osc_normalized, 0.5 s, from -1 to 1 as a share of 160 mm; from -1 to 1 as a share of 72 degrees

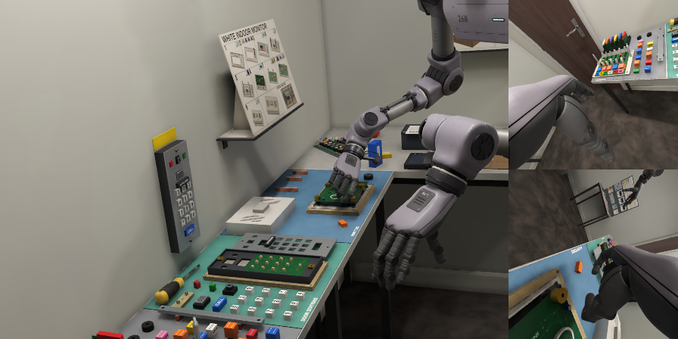R 344 -296 55, 53 -10 -84, 39 91 14, 22, tips 15 21 109, 23 72 110, 5 43 74, -11 40 66, -27 37 59. L 592 425 223, 0 0 -100, -100 0 0, 96, tips 15 12 123, 26 -105 124, 5 -106 125, -16 -106 122, -40 -102 103. Base. Camera 1113 1197 706, -31 -90 -30, -93 36 -11

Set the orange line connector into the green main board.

[0.173, 0.310, -0.114, -0.057, -0.122, 0.119, 0.54, 0.000, 0.000, 0.000, 0.000, 0.000, 0.000, 0.000, 0.000, 0.000, 0.000, 0.000, 0.000, 0.000, 0.000, 0.000, 0.000, 0.000, 0.000, 0.000, 0.000, 0.000, -1.00, 0.000, 0.000, 0.000, 0.000, 0.000, 0.000, 0.000, 0.000, 0.000, 0.000, 0.000, 0.000, 0.000, 0.000, 0.000, 0.000, 0.000, 0.000]
